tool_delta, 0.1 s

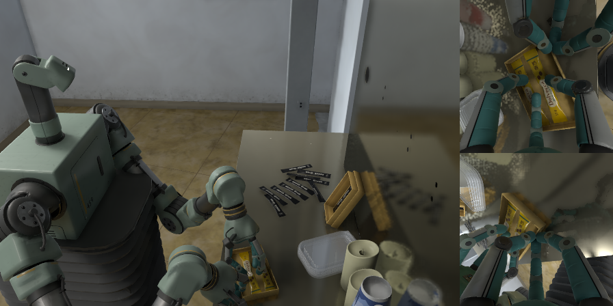R -8 832 631, 42 82 39, -86 50 -11, 1, tips 0 -10 147, 7 4 146, -7 3 146. L 33 824 694, 26 88 -40, -95 16 -25, 32, tips 0 24 146, 20 -12 146, -20 -12 146. Camera 858, -2 55 83, 100 3 0

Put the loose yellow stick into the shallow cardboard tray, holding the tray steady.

R500501501500500500499t500504498i497498498m503499499 L502498499500500500501t500500500i501500500m500500500
